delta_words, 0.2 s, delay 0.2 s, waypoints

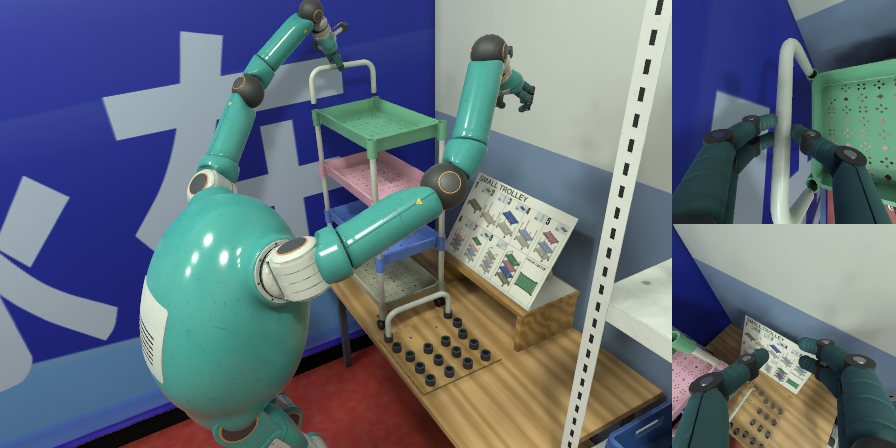R 402 345 1175, 44 66 61, 85 -9 -52, 32, tips 0 -25 145, 12 24 146, -12 24 147. L -21 294 1646, 27 77 58, 37 47 -80, 12, tips 0 15 145, 12 -15 146, -12 -15 146. Base. Camera 1660, -5 48 88, 99 10 0

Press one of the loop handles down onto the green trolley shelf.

R down 1 tipaway 0 open 1t500500500i500499500m500500500 L right 2 down 6 tipaway 0 close 12t500490496i500507498m500509497 B500500500
